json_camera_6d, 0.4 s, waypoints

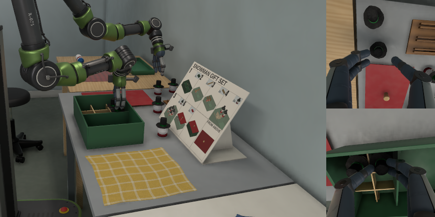R -195 -19 1515, -8 92 37, 36 38 -85, 26, tips 0 -22 145, 12 20 147, -12 22 147. L -17 -199 1862, 5 91 41, 36 37 -86, 45, tips 0 32 146, 12 -30 147, -12 -30 147. Base. Camera 636, 8 -93 -37
{"right": {"position": [-0.195, -0.019, 1.515], "rotation": [0.930, -0.060, 0.363, 0.358, 0.375, -0.855], "gripper": 0.026, "thumb": [0.000, -0.022, 0.145], "index": [0.012, 0.020, 0.147], "middle": [-0.012, 0.022, 0.147]}, "left": {"position": [-0.017, -0.199, 1.862], "rotation": [0.932, -0.192, 0.307, 0.359, 0.369, -0.857], "gripper": 0.045, "thumb": [0.000, 0.032, 0.146], "index": [0.012, -0.030, 0.147], "middle": [-0.012, -0.030, 0.147]}, "base": [0.000, 0.000, 0.000]}

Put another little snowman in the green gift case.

{"right": {"position": [-0.192, -0.035, 1.507], "rotation": [0.930, -0.067, 0.360, 0.358, 0.372, -0.856], "gripper": 0.031, "thumb": [0.000, -0.024, 0.145], "index": [0.012, 0.023, 0.147], "middle": [-0.012, 0.023, 0.147]}, "left": {"position": [-0.017, -0.199, 1.862], "rotation": [0.932, -0.192, 0.307, 0.359, 0.368, -0.858], "gripper": 0.045, "thumb": [0.000, 0.032, 0.146], "index": [0.012, -0.030, 0.147], "middle": [-0.012, -0.030, 0.147]}, "base": [0.000, 0.000, 0.000]}
